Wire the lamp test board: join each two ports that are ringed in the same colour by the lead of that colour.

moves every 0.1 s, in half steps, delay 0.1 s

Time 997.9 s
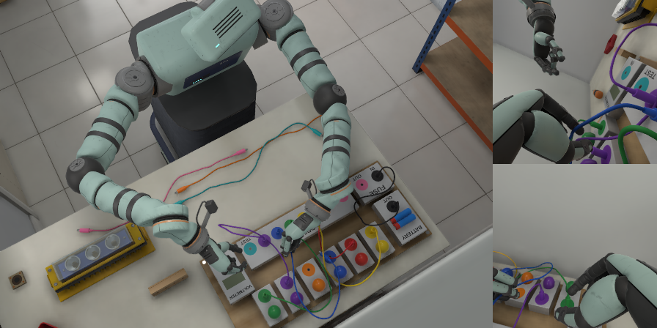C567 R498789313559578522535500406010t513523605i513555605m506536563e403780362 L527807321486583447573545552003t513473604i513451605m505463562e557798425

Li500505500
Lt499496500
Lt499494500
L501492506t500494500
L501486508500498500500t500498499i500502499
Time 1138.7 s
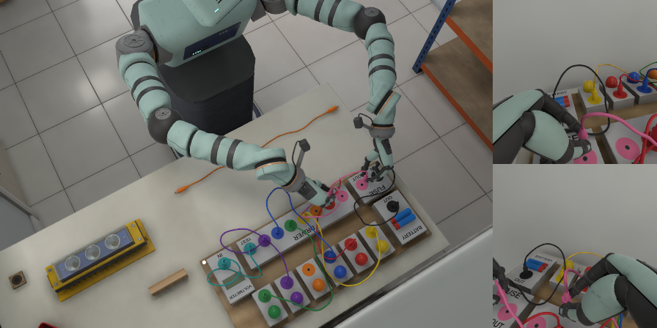C567 R553797356554578532550500414001t511529605i513549606m505537556e450776394 L580810372453579461435500576002t511472604i514451605m506463555e586788482

L498506500
L498516500498500502500
L498518500
L498516502
L496512503
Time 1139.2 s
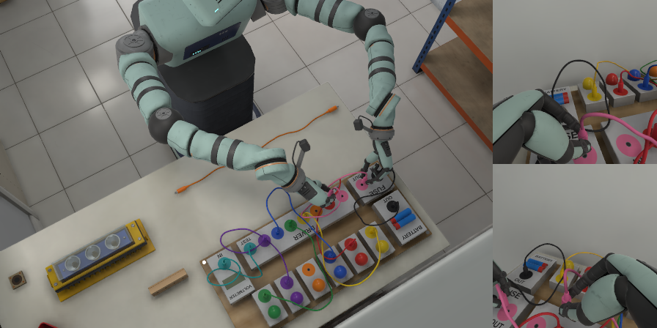C567 R553797356554578532550500414001t511529605i513549606m505537556e450776394 L581813372452578460435500576002t511472604i514451605m506463555e587790482

L496508503
L496506503
L496506501
L496506501
L498506502
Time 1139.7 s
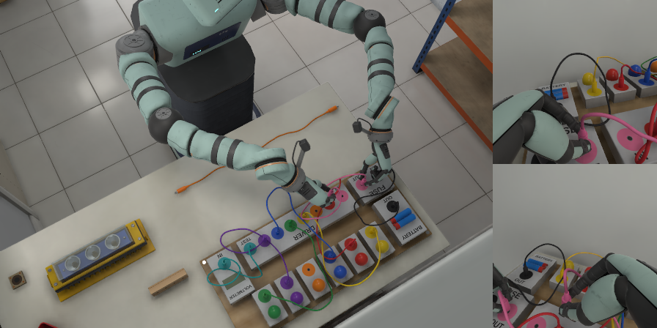C567 R553797356554578532550500414001t511529605i513549606m505537556e450776394 L581817372452578460435500576002t512472604i514451605m506463555e587792482

Rt502507498i501493498 L498504502t501493498i501507498
Lt501492498i501508498m500499499
Lt501490497i501509497
Lt501489496i501510496m500499498
L496500501t501486495i502514494
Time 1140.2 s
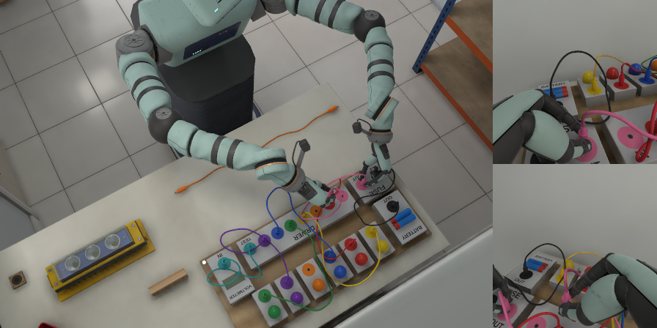C567 R553797356554578532550500414001t511529605i513549606m505537556e450776394 L581817372452578460435500576002t512471604i514452605m506463554e587792482

L496504501t502480492i503519491
L498508502
L498510502t502479492i503519491
L498512500
hold
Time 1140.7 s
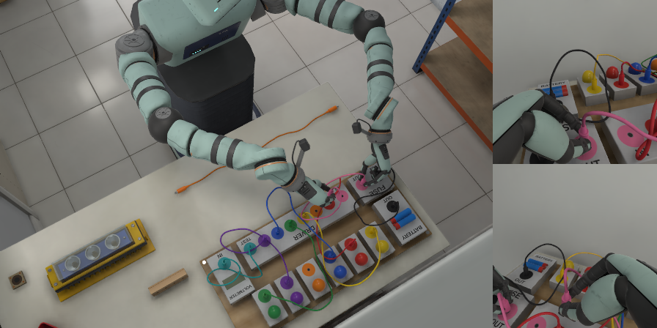C567 R553797356554578532550500414001t512529605i513549606m505537556e450776394 L581818372452578460435500576001t512471604i515453605m506462553e587793482

hold
hold
hold
L498510498t502477490i504522490
L498512498t502476489i505522489
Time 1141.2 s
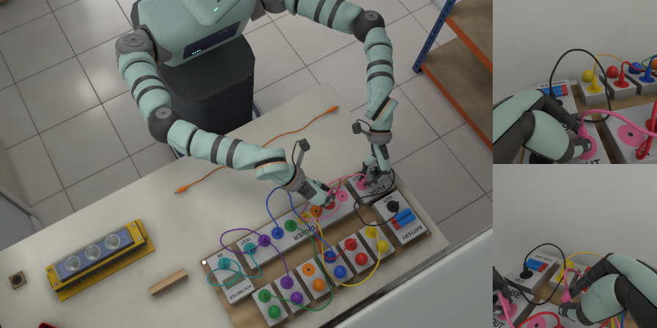C567 R553797356554578532550500414001t512529605i513549606m505537556e451776394 L581818372452578460435500576001t513471604i514453605m506462553e587793482

Li504522489
L500512500
hold
L498512500
hold
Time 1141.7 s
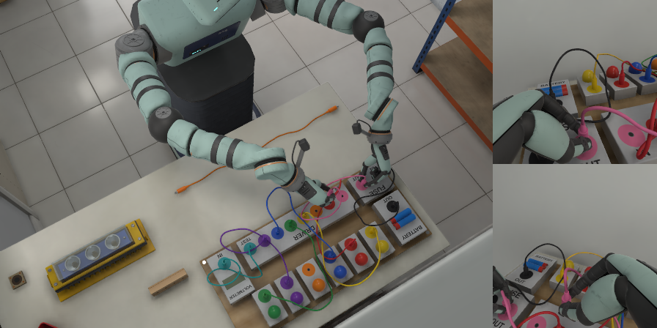C567 R553797356554578532550500414001t512529605i513549606m505537556e451776394 L581819372452578460436500576000t514470604i514452605m506462553e587793482

hold
L498506500t499480492i503520491
L498502500t499486495i502514494
L498500500t500495498i501505498
L498500502t501500500i500499500
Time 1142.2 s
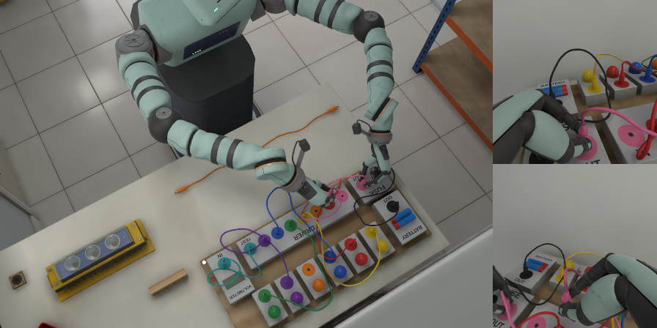C567 R553797356554578532550500414001t512529605i513549606m505537556e451776394 L581819372452578460435500576001t513471604i514452605m506462553e587793482

L498498502t500501500
L498496502t500501500i500498500
Rt500506498 L503490508t500502500i500498500
L511486514t499504500i499495500m500500501
L518480521m500501504
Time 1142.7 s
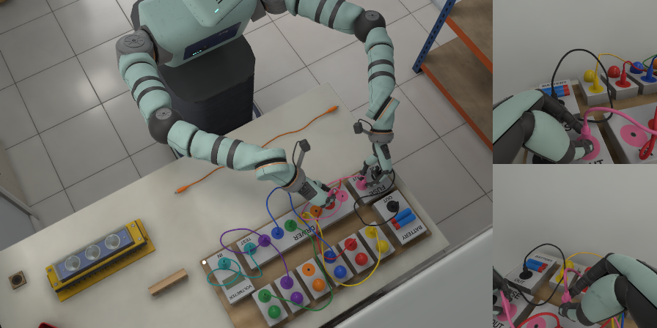C567 R553797356554578532550500414001t511529605i513549606m505537556e450776394 L582818373452578460436500576006t514474604i514449605m506462553e588793483

L523474526m500502506
L523464524i499498500m500501506e504484509
L520456523m500500505
L511456516m499499504
L502462510
